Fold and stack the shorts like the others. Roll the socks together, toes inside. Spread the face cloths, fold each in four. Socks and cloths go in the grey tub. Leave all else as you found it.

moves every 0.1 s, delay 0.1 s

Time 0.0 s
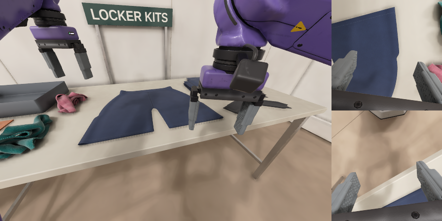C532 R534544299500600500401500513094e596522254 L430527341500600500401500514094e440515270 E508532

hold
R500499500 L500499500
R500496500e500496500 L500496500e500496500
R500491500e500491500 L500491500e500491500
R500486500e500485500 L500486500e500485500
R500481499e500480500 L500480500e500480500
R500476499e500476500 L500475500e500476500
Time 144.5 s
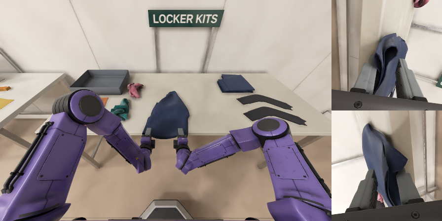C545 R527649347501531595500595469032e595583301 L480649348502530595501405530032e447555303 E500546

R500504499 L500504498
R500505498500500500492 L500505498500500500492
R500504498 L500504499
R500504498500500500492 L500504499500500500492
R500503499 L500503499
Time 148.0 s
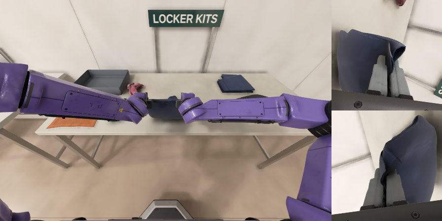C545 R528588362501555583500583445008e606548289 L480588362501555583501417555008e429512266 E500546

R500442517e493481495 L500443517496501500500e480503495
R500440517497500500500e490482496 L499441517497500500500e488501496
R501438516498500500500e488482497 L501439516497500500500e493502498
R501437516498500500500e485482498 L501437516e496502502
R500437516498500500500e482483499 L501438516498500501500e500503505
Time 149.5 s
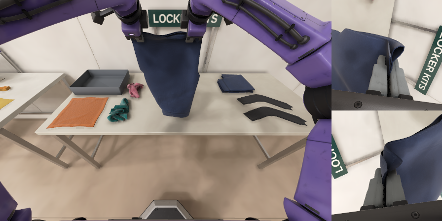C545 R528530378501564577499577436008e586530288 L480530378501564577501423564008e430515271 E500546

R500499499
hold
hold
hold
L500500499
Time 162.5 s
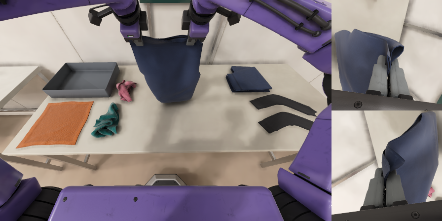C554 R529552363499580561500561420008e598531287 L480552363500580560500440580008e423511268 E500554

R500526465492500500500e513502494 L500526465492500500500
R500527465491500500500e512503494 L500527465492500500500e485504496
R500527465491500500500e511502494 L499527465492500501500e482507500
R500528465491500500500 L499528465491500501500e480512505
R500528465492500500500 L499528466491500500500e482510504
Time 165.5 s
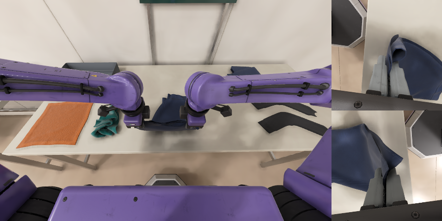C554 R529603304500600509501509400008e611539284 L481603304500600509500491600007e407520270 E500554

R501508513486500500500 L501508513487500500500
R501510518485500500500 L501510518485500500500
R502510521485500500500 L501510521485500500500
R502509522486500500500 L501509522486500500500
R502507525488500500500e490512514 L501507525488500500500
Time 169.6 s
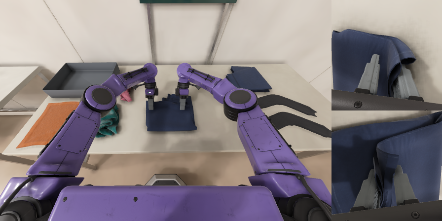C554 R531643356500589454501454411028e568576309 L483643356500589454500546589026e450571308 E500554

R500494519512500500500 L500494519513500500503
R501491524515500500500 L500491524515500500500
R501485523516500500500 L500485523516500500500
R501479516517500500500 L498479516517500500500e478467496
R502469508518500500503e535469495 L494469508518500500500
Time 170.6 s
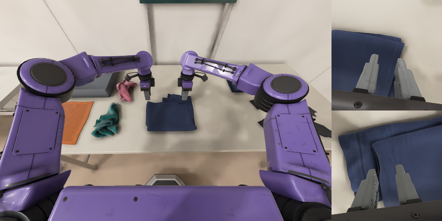C554 R535624362500600493501493400026e588557304 L476624362500600493499507600026e432544301 E500554

R536484475503500500500 L471484475503500500500
R543486470503500500500e551490472 L468485470503500500500
R546488467502500500496e552495468 L468487467502500500496
R547490467502500500500e550497465 L468490467502500500500
R542492470502500500500e543501467 L472493470502500500500
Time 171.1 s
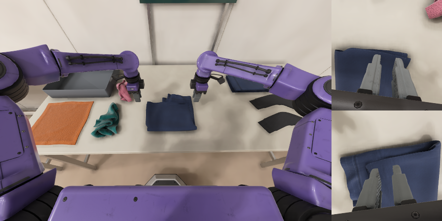C554 R551619351500600498501498400022e609552293 L465619351500600497499503600022e416535291 E500554

R536495475502500500500 L476495475502500500500
R526497482 L483497482502500500500
hold
R507500496500500499500 L496499496500500500497
L499500500499500500497
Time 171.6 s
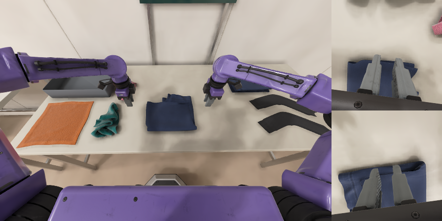C554 R561617344499600500501500400022e619553284 L458617344500600500500500600019e408532284 E500554

hold
hold
hold
hold
hold
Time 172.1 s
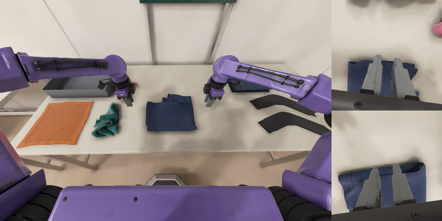C554 R561617344500600500501500400022e619553284 L458617344500600500500500600019e408532284 E500554

R498500503500495500497 L501501500
R496500506501489499500 L503501499
R494501508501485498500 L505501498
R493501510502483498496 L506501498501500501497
R492502511501483498500 L507502498
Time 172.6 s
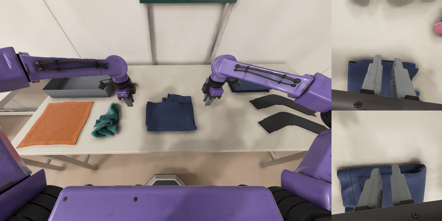C554 R559618347502600501517501401015e617553286 L460618343500600500500500600016e409532284 E500554

R492502512502483498500 L508503498
R491503513502483498500 L509504498500500500500
R491503514502483498497 L509505498
R490504515502483498500 L510505498e503503505
R489504516502483498500e489509512 L511506497500500500497
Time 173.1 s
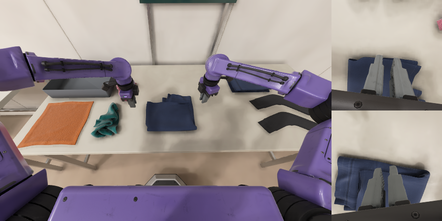C554 R556619352504600504538502408012e612554290 L463620343499600500499500600016e411532285 E500554

R489505516502483498500e488508512 L512506497
R489505516502483498500e487507512 L513507497
R489506517502483498500e486506512 L513507497
R488506517502483498497e486508512 L513508497
R488506517502483498500 L513508497
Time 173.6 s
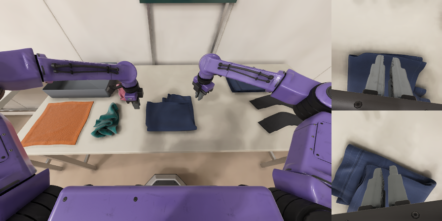C554 R551621359505600507560502420008e607557295 L468622342499600500500500600013e414532288 E500554

R488506517502483498500 L514509497500500499497
R488507517502483498500 L514509497
R488507518502483498500 L514510497
R488508517502483498500 L514510497500500500500
R488508517502483498503 L514510497
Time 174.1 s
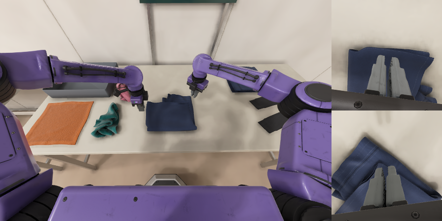C554 R546624366506599511577502437008e601560300 L474626340500600500499500600010e418533291 E500554

R489508516502483498503 L514510497
R489508516502483498492 L514511497500500500503
R490508516502483498500e488512507 L514512498500500500503
R490509515502483498500 L514512498500500500496
R490510514502483498500 L514514498
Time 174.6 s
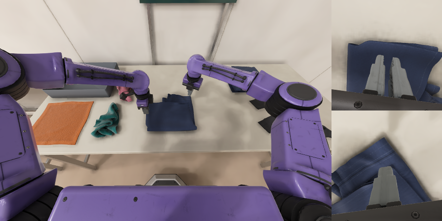C554 R542627372506599514590501457000e595564303 L480631339499600500500500600013e423534294 E500554

R491512513503483499500 L514516497
R490515514504483499500 L515521497
R490519514505483500500 L517525497
R490522514505483500500 L517529497
R492523513504483500500 L517530498e516517513
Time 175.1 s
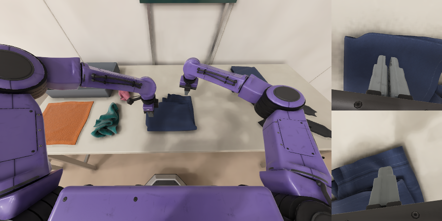C554 R538634378503598520598501481000e591569305 L486640338499600500500500600007e430538298 E500554

R493520511504483499500 L514527499
R494516508504484499500e500514500 L511522498e507511507
R496509505504489499500 L507513499
R498504502 L503506499500500500497
hold
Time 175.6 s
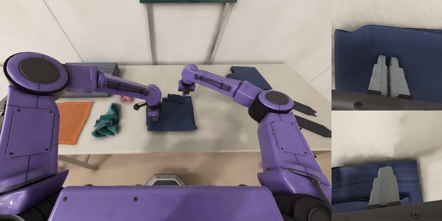C554 R535640382500597526600500500000e590574305 L490648338499600500500500600000e434543301 E500554

L500502500500500500508
L500502500
hold
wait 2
R500506500
R500512500
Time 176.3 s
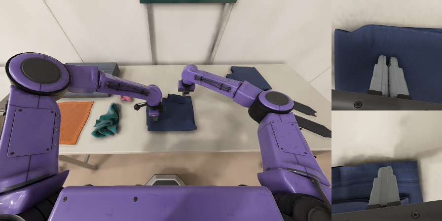C554 R535640382500597526600500500000e591574305 L490648338499600500500500600006e434543301 E500554

R500517500
R500517500
R500515500
R500512500500500501510
R500508500500500501508
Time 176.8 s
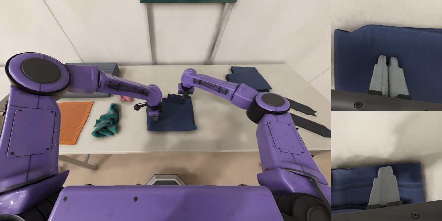C554 R535647381500597526600500500000e590577305 L490648338499600500500500600006e434543301 E500554

hold
hold
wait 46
R500501501500500500510
hold
R499501500500500500514
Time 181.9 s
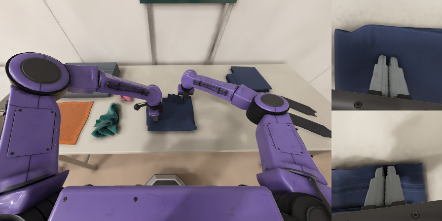C554 R535647381499597526600501500016e590577305 L490648338499600500500500600006e434543301 E500554

R498501500
R496501500500500500510
R495501500
R495501501500500500510
R494501501
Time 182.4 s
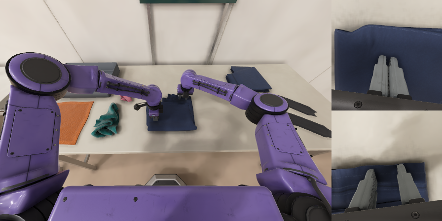C554 R534647381499597526600501500045e589577306 L490648338499600500500500600006e434543301 E500554

R494501501500500500510
R492501500
R492501500500500500510e494504502
R491501500
R491501500500500500510
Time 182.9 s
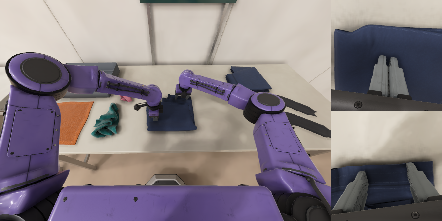C554 R532647381500597526600500500065e587578306 L490648338499600500500500600006e434543301 E500554

R490501500
R489501501500500500510
R489501501
R488501501500500500509
R488501500
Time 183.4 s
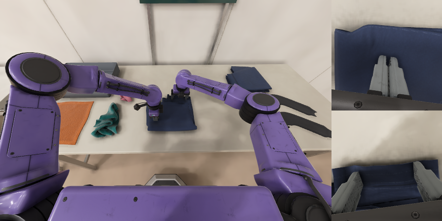C554 R527648382500597526600500500094e583578307 L490648338499600500500500600006e434543301 E500554

R488501500
R491501500
hold
hold
hold
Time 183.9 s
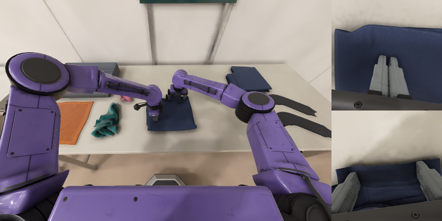C554 R524648381500597526600500500094e581578308 L490648338499600500500500600006e434543301 E500554

R499492500499502500494
R499484499498503500490
R500475498497505500500e499491501
R501472497496506500492
R501475496496508501494
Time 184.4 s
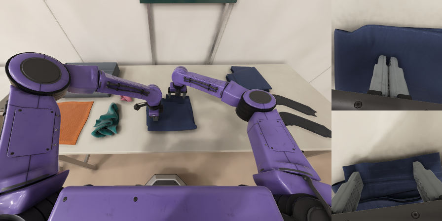C554 R524641381501597523600500496076e581575308 L490648338499600500500500600006e434543301 E500554

R501480496496510501494
R501487493496514501500
R503491490497517501493
R505494485497520502500
R507496482497520502492
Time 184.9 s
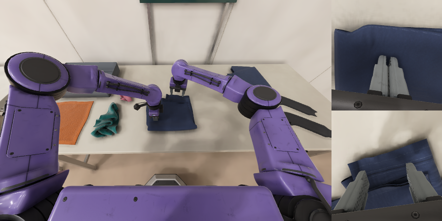C554 R525634377503598518596502473055e581570308 L490647338499600500500500600006e434543301 E500554

R508496479496521502500
R509497476496521502492e517492495
R510496474496521502500e518492495
R511497472496521501493e520491493
R511497471496521501500e519491493
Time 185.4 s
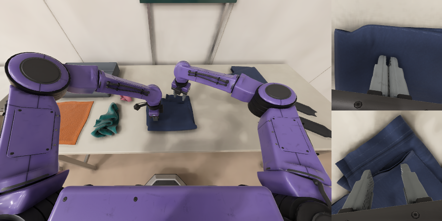C554 R529633366505599512584502446040e588567306 L490648338499600500500500600006e434543301 E500554

R511498471496521502492
R511498471496521502500
R510499472496521502493
R509499473496521501500
R508500474497521501494
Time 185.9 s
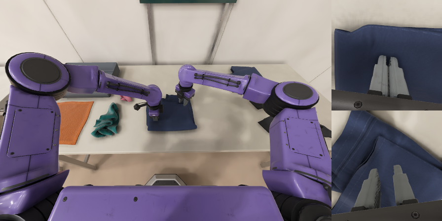C554 R532633356505600506566502425025e596562303 L490648338499600500500500600006e434543301 E500554

R506500477497521502500
R505501478497521502497e512494493
R503504479497521502500e511497494
R503507479498521502497
R503512480499521502500
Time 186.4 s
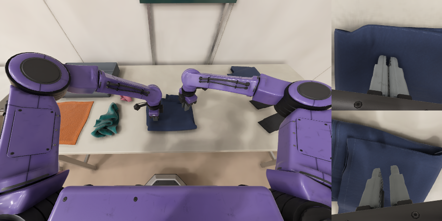C554 R534634346503600502541500409013e601560300 L490648338499600500500500600006e434543301 E500554

R502515481499521502497
R502517482499521502500
R501518484499521502500
R501518488499520502500e505506498
R501518492499519502500
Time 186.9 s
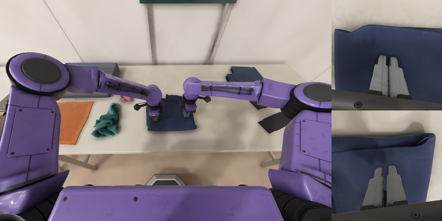C554 R535641339501600500509500400009e604560298 L490648338499600500500500600006e434543301 E500554

R501518496499513501500
R500517498500507501503
R500516500500502500503
R500513500500500500497
L500503500
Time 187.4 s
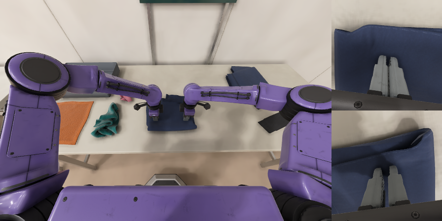C554 R535647338500600500500500400005e603563299 L490648338499600500500500600006e434543301 E500554

R500504500
hold
hold
L500502500
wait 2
R500501497 L500502496
R500501494 L500502492
R500502489 L500502488
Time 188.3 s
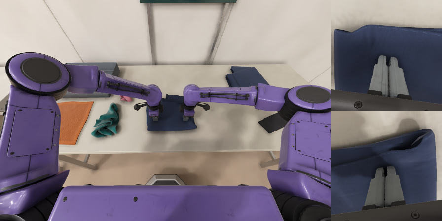C554 R535647338500600500500500400005e604563299 L490648338499600500500500600006e434542301 E500554

R500502485 L499502485
R500501482 L499502482
R500501480e509502495 L499502480
R500501478e508500495 L500502478
R500501477e508500495 L500502476
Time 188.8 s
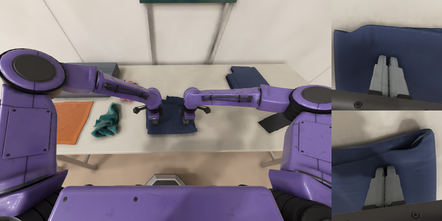C554 R535648332500600500500500400005e606562297 L490648332500600501499499600006e434539299 E500554

R500501475e507498495 L500502475
R500501474 L499502474
R500501473 L499502473
R500501473 L499502473
R500501473 L500502472e502492495
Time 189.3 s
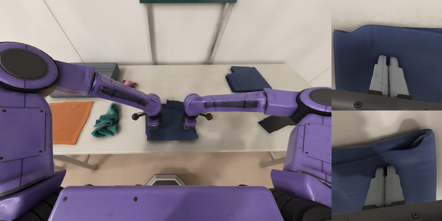C554 R535647322500600500500500400005e609561295 L491648322500600501499499600006e435535297 E500554

R500501473 L499502473e502493496
R500501474 L500502473e503493496
R500501474 L499502474
R500501475 L500503474
R500501476 L499502475
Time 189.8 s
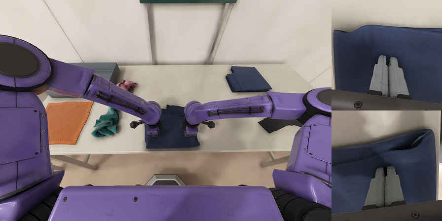C554 R535648311500600500500500400005e611560293 L491648311500600501499499600006e436531295 E500554

R500501478e505502497 L499502477
R500501480 L499502479
R500501482 L500502482
R500501484 L500502484
R500501487 L500502486
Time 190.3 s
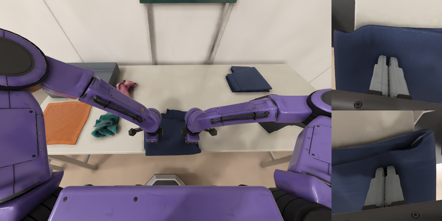C554 R536648303500600500500500400005e612560292 L491648303500600501499499600006e438528293 E500554

R500501490 L499502489
hold
R500501496
hold
hold
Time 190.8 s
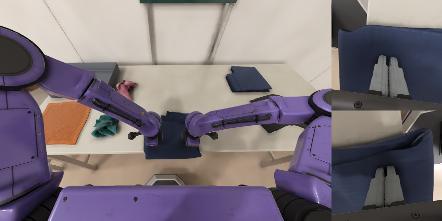C554 R536648300500600500500500400005e612559292 L491648300500600500499500600006e439527292 E500554

hold
R500495499500500500505 L500497498500500500505
R500489500500500500509 L500490499500500500509
R500481501 L500483500
R499477501500500500504 L500477501500500500504e484493492
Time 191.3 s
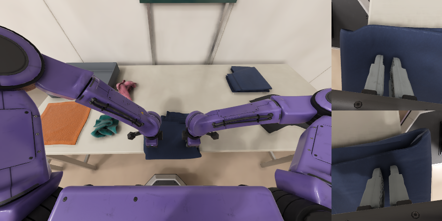C554 R536645300500600500500500400014e613557291 L491645300500600500499500600015e438526291 E500554

R499474502 L500474502
R500474502500500500507e506489492 L500474502500500500507
R500476504502500501500 L500476504502500502500
R501478507504499503509 L500478506504499503508
R501480512508499504500 L501480512508499505500
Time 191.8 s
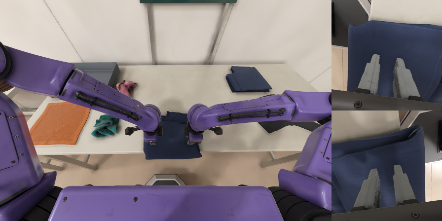C554 R536634301499600502500502400034e615553287 L491635301498600502499498600034e433522286 E500554

R502481519510499506508 L502481518510499506509
R502482525511499506500 L502481525511499506500
R502482530511499506509 L502482529512499506509
R502484531512499506500e514507487 L502483532512499507500
R502486531512499507509 L502486531512499507508
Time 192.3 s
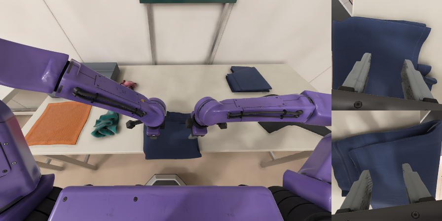C554 R536626312489598518501518402060e621553282 L491627312489598519499481598060e439516281 E500554

R502489526512499507500 L502488527512499507500
R502492521512499506500 L502491521511499506500e521494493
R501495513 L501495513508500504500
R500497507505500502500 L500498507505500502500
L499500502502500501500
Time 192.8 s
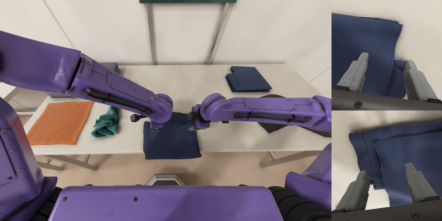C554 R537624319483594529500530405060e624556278 L492624319482594530499469595060e446514278 E500554

hold
hold
hold
B497500500
B487500500
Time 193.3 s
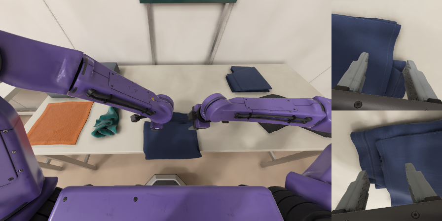C554 R537624319483594530500530405060e625556278 L492624319482594530500469595060e447514278 E500554

B472500500
L500498497 B457500501
B446500501
B439500501
B436500501
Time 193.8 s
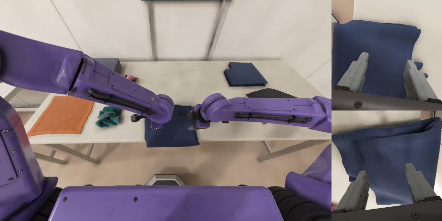C554 R537623320483594530500531405060e625556278 L492624319482593531500469595060e447514278 E500554

B437500502
B442500502
B451500501
B464500500
B479500500
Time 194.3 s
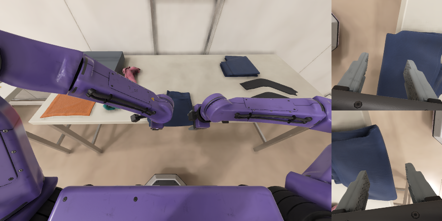C554 R537623320483594531500531405060e625556280 L492624320482593531500468595060e447514281 E500554

hold
hold
hold
hold
hold
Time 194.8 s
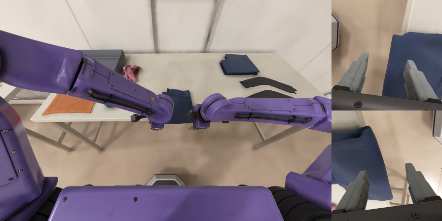C554 R537624319483594530500530405060e625556277 L492624319482594530500469595060e447514277 E500554

hold
hold
hold
B496500500
B485500500
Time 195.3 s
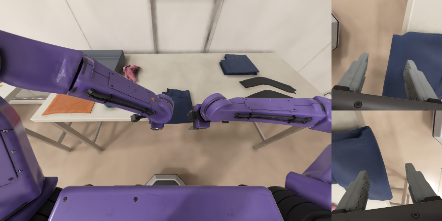C554 R537624319483594530500530405060e625556277 L492624319482594530500469595060e447514277 E500554

B471500501
B464500501
B468500501
B482500501
hold
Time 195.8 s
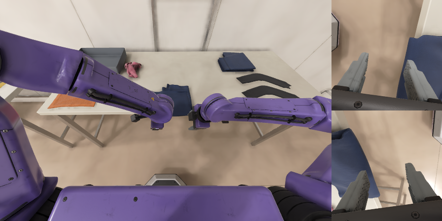C554 R537623320483593531500531405060e625556280 L492624320482593531500468595060e447514281 E500555

hold
hold
hold
hold
hold
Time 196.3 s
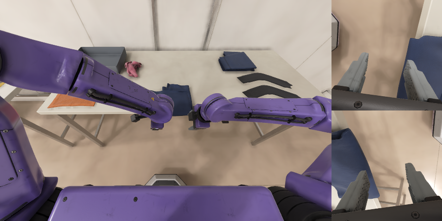C554 R537623320483594530500531405060e625556278 L492624319482593531500469595060e447514279 E500554

hold
hold
hold
hold
R499503504505501499500 L500503504504500500500
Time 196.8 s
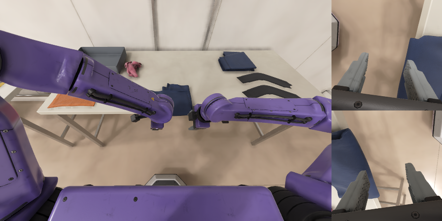C554 R537624319483594530500531405060e625556278 L492624319482593531500469595060e447514278 E500554

R498507510509501498500 L500507510509499501500
R498512516512501497500 L500511517512499502500
R498514519513501497500 L500513520514499502500
R499516521514502497500 L500515522514499502500e530507501
R498517523514502497500 L500516523514500501500e525512508
